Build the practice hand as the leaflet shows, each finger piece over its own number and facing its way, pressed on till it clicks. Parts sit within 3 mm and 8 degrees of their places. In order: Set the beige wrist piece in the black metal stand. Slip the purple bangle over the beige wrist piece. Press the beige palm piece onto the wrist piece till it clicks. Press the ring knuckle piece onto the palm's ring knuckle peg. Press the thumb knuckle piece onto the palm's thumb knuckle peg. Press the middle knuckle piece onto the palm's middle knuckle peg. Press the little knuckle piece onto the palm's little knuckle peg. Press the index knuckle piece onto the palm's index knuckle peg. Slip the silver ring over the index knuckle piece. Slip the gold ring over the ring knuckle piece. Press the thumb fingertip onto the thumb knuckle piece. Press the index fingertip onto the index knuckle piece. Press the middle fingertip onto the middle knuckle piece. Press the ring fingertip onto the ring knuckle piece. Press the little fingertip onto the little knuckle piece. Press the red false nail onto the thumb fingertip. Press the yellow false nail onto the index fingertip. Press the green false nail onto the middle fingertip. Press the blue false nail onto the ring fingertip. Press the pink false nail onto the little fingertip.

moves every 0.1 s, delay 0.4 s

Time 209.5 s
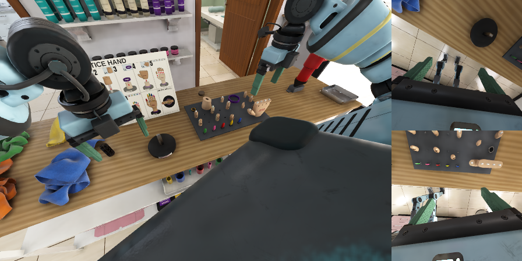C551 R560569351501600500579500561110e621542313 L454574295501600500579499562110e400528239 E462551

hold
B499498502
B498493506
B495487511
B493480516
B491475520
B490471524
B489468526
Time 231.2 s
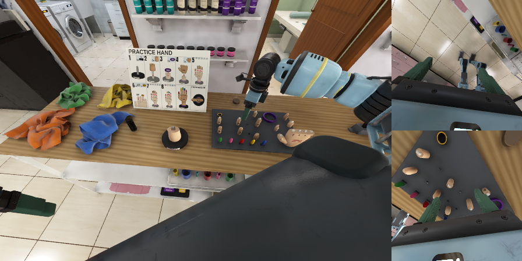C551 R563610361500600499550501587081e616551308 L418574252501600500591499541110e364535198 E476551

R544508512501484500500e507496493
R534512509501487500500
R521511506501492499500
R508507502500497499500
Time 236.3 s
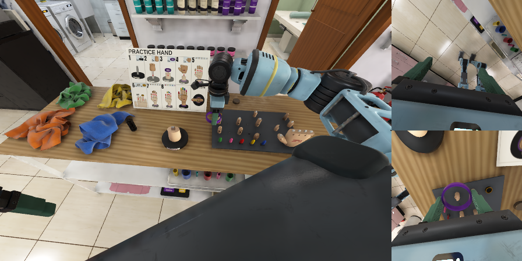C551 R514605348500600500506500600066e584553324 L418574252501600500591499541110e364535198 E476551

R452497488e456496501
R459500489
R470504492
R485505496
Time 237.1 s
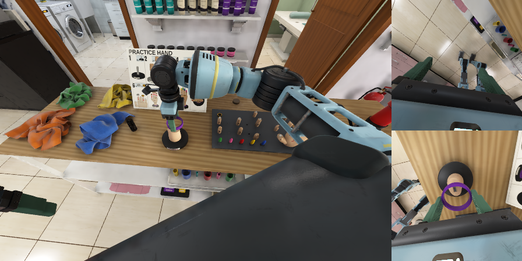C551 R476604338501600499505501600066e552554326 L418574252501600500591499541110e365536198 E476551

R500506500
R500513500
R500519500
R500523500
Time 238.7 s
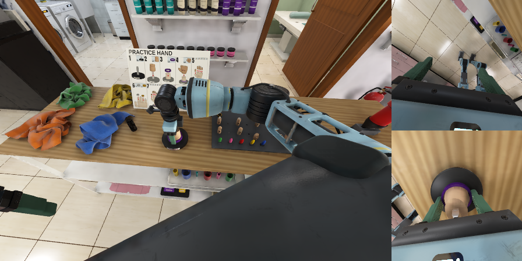C551 R476626338500600500505500600066e551564324 L418574252501600500591499541110e364536198 E476551

hold
R501491500
R502476500
R511467499
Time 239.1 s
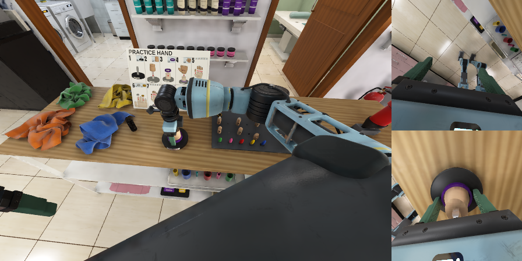C551 R476626338500600500505500600074e551564324 L418574252501600500591499541110e364536198 E476551

R526468498
R541476498500500500497
R549486498
R552493497499500499494e550493497
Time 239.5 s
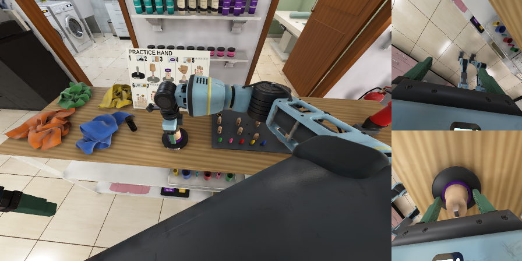C551 R477619338500600500505500600074e554560325 L418574252501600500591499541110e364536198 E476551

R553495496
R552495497500500500496
R552495497500501500500
R553495497499501499496
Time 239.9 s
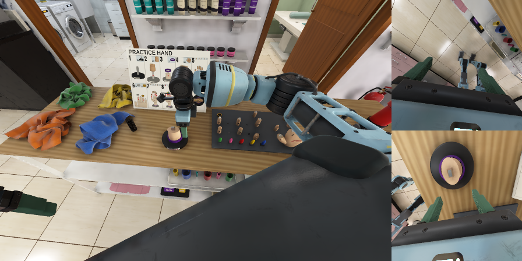C551 R495610337500600501505499600067e574557326 L418574252501600500591499541110e364536198 E476551

R553494497
R552494497499500500496
R552495497
R552495497500500499495
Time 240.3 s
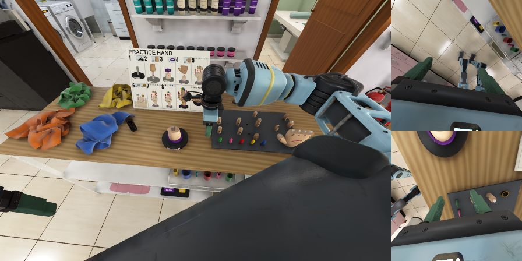C551 R518607336500600501506499600059e596554319 L418574252501600500591499541110e364536198 E476551

R552494496500501499500
R551494497500501500496
R552495497
R552494497
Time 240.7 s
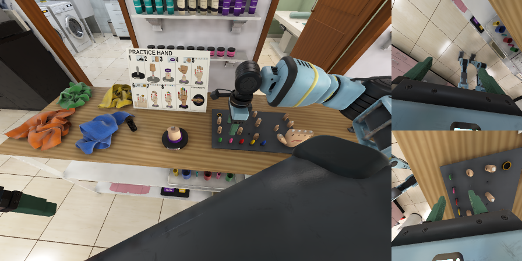C551 R542605335500600500506500600050e617551307 L418574252501600500591499541110e364536198 E476551

R552494497
R552495497
R551494498e519491463
R552494497499501500500
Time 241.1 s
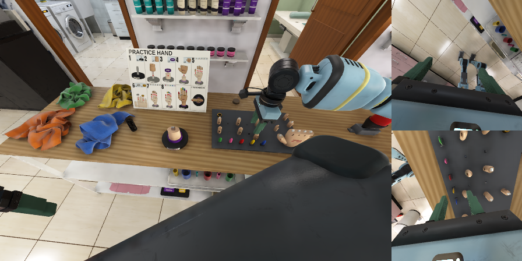C551 R565602333500600501506499600046e632545290 L418574252501600500591499541110e364536198 E476551

R552494497
R547498497
R536505498
R522507499
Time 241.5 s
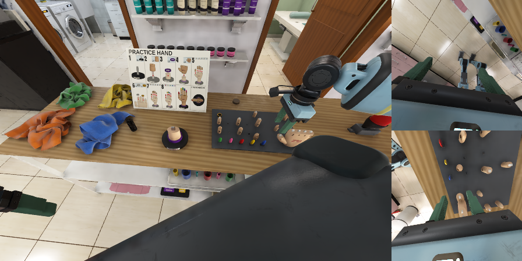C551 R588599332500600500506500600046e641540273 L418574252501600500591499541110e364535198 E476551

R509504500
hold
hold
hold
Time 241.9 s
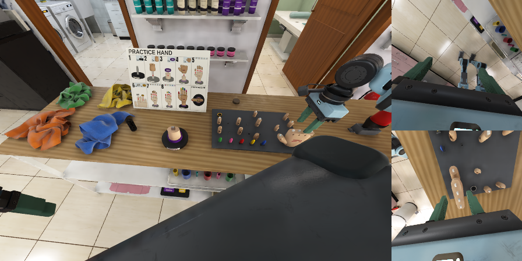C551 R605599331500600499507501600046e643537264 L418574252501600500591499541110e364535198 E476551

R500511500
R500522501501501499500e500504502
R500528501
R499529500500500500500
R500523499
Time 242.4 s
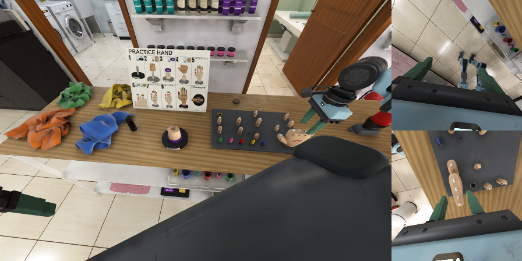C551 R608600331501600499507501600046e643537263 L418574252501600500591499541110e364535198 E476551

R500513500
R500505500
hold
hold
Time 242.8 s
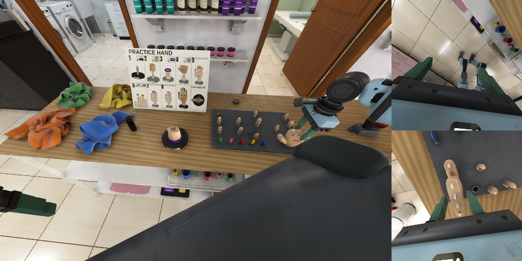C551 R608613331501600500508500600046e643538265 L418574252501600500591499541110e364535198 E476551

R500500500500500500460
R500500500500500500460
R500500500500500500462
hold
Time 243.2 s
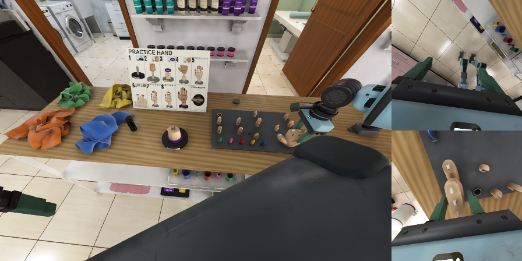C551 R608615331501600500508500600046e643538266 L418574252501600500591499541110e364535198 E476551

hold
hold
R500483500
R497467500
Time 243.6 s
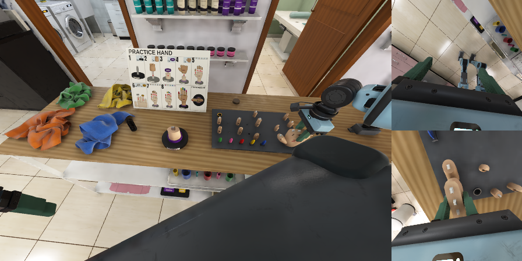C551 R608615331501600500508500600029e643538266 L418574252501600500591499541110e364535198 E476551

R485462500
R471466501
R459478503
R451489504
R447495503500499500500
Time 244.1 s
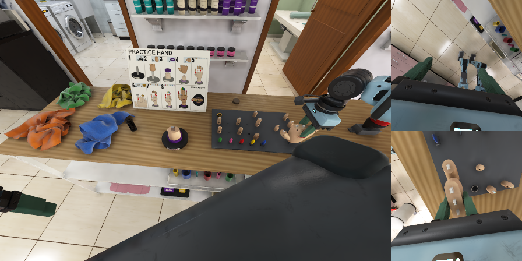C551 R605603331501600500508500600029e643538265 L418574252501600500591499541110e364535198 E476551

R447495503
R448495503
R447495503
R447495503e470507542
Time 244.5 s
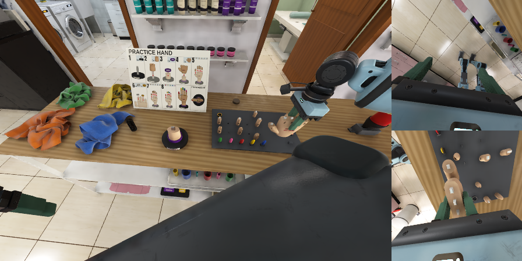C551 R584597332501600500507500600029e639541278 L418574252501600500591499541110e364535198 E476551

R448495503e467504540
R448495503500499500500
R447496503
R448495503
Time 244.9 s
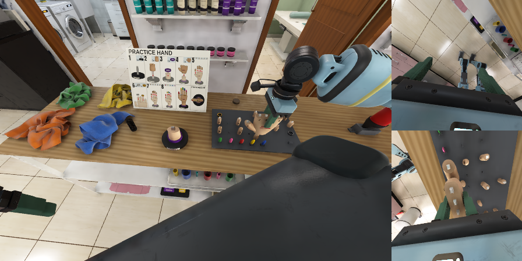C551 R561595333501600500507500600029e627546296 L418574252501600500591499541110e364535198 E476551

R448494503
R448494503e454499527
R447495503e454498523
R447495503501499501500e453499519
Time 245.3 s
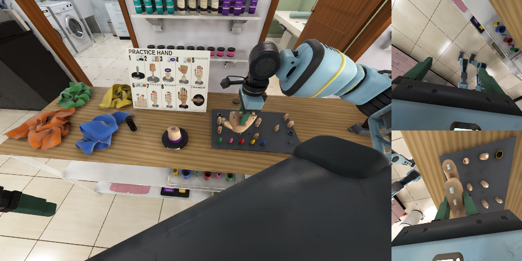C551 R540593335501600500506500600029e615547309 L418574252501600500591499541110e364535198 E476551

R448495503e451498516
R448495503e449498513
R447495503e448497509
R447494503e449495505
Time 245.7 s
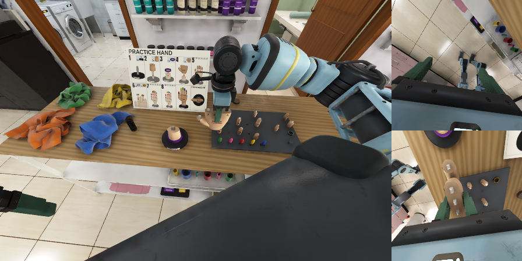C551 R514591336501600500506500600029e588548323 L418574252501600500591499541110e364535198 E476551

R449496503500499500500e449495502
R457500502e458498499
R467503502e470500497
R482503502
